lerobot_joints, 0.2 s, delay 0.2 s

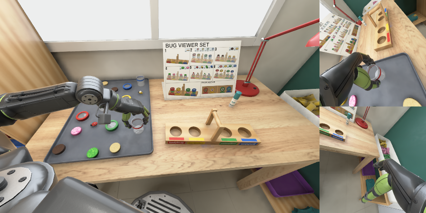R joints -36 58 99 132 94 -115 16, 194 -467 919, 0 0 -100, 99 -14 0, 96, tips 15 -12 123, 21 106 124, 4 106 125, -13 107 122, -28 104 102. L joints 69 83 -65 138 85 -57 10, 344 219 795, 1 0 -100, -70 71 -1, 49, tips 15 -15 124, 24 -79 126, 6 -78 125, -10 -41 66, -21 -39 60. Torso joints 220. Base. Head 20 45. Camera 95 27 1192, 67 24 -70, 34 -94 0
{"right_j1.pos": -35.6, "right_j2.pos": 58.1, "right_j3.pos": 99.0, "right_j4.pos": 131.8, "right_j5.pos": 94.2, "right_j6.pos": -114.8, "right_j7.pos": 15.7, "right_grip.pos": 100, "right_thumb_x.pos": 15.0, "right_thumb_y.pos": -12.1, "right_thumb_z.pos": 123.0, "right_index_x.pos": 21.1, "right_index_y.pos": 105.7, "right_index_z.pos": 124.2, "right_middle_x.pos": 4.0, "right_middle_y.pos": 106.4, "right_middle_z.pos": 125.3, "right_ring_x.pos": -12.5, "right_ring_y.pos": 106.7, "right_ring_z.pos": 121.6, "right_little_x.pos": -28.1, "right_little_y.pos": 104.4, "right_little_z.pos": 102.2, "left_j1.pos": 68.6, "left_j2.pos": 83.0, "left_j3.pos": -65.0, "left_j4.pos": 138.0, "left_j5.pos": 84.7, "left_j6.pos": -57.5, "left_j7.pos": 10.5, "left_grip.pos": 51, "left_thumb_x.pos": 15.3, "left_thumb_y.pos": -14.9, "left_thumb_z.pos": 124.5, "left_index_x.pos": 23.8, "left_index_y.pos": -79.0, "left_index_z.pos": 125.7, "left_middle_x.pos": 6.0, "left_middle_y.pos": -78.0, "left_middle_z.pos": 125.4, "left_ring_x.pos": -10.1, "left_ring_y.pos": -40.5, "left_ring_z.pos": 66.2, "left_little_x.pos": -21.1, "left_little_y.pos": -39.0, "left_little_z.pos": 59.7, "t1.pos": 220.2, "forward.pos": 0.0, "left.pos": 0.0, "turn_left.pos": 0.0, "pan.pos": 19.9, "tilt.pos": 44.9}

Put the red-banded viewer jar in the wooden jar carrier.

{"right_j1.pos": -35.6, "right_j2.pos": 58.1, "right_j3.pos": 99.0, "right_j4.pos": 131.8, "right_j5.pos": 94.2, "right_j6.pos": -114.8, "right_j7.pos": 15.7, "right_grip.pos": 100, "right_thumb_x.pos": 14.9, "right_thumb_y.pos": -12.0, "right_thumb_z.pos": 123.1, "right_index_x.pos": 21.1, "right_index_y.pos": 105.6, "right_index_z.pos": 124.3, "right_middle_x.pos": 3.9, "right_middle_y.pos": 106.3, "right_middle_z.pos": 125.3, "right_ring_x.pos": -12.6, "right_ring_y.pos": 106.7, "right_ring_z.pos": 121.6, "right_little_x.pos": -28.2, "right_little_y.pos": 104.3, "right_little_z.pos": 102.2, "left_j1.pos": 70.0, "left_j2.pos": 82.2, "left_j3.pos": -63.8, "left_j4.pos": 137.8, "left_j5.pos": 86.2, "left_j6.pos": -59.5, "left_j7.pos": 11.6, "left_grip.pos": 32, "left_thumb_x.pos": 15.3, "left_thumb_y.pos": -22.5, "left_thumb_z.pos": 123.6, "left_index_x.pos": 23.0, "left_index_y.pos": -73.3, "left_index_z.pos": 124.8, "left_middle_x.pos": 6.0, "left_middle_y.pos": -73.2, "left_middle_z.pos": 124.6, "left_ring_x.pos": -9.5, "left_ring_y.pos": -40.1, "left_ring_z.pos": 65.6, "left_little_x.pos": -21.1, "left_little_y.pos": -39.0, "left_little_z.pos": 58.7, "t1.pos": 220.2, "forward.pos": 0.1, "left.pos": 0.0, "turn_left.pos": 0.0, "pan.pos": 19.9, "tilt.pos": 44.9}
